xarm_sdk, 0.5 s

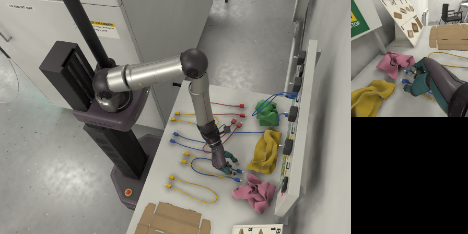R 577 -70 36, 70 -1 -71, 0 -100 0, 14, tips 15 26 124, 15 67 125, 7 44 74, -10 40 66, -22 39 59. Base. Camera 635 -531 1276, -27 45 -85, 94 30 -14
arm.set_servo_cartesian([577.0, -69.7, 36.0, 179.6, -44.8, 0.1])
arm.set_gripper_position(124)
arm.move_thumb(15.1, 26.4, 124.4)
arm.move_index(15.3, 67.4, 125.2)
arm.move_middle(6.6, 43.6, 74.2)
arm.move_ring(-9.9, 40.0, 65.7)
arm.move_little(-21.6, 39.2, 59.3)
base.move(0.0, 0.0, 0.0)

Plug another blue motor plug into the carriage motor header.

arm.set_servo_cartesian([584.3, -70.4, 14.4, 180.4, -45.0, 0.5])
arm.set_gripper_position(123)
arm.move_thumb(15.0, 26.1, 124.4)
arm.move_index(14.4, 67.4, 125.3)
arm.move_middle(6.6, 43.5, 74.1)
arm.move_little(-21.6, 39.1, 59.5)
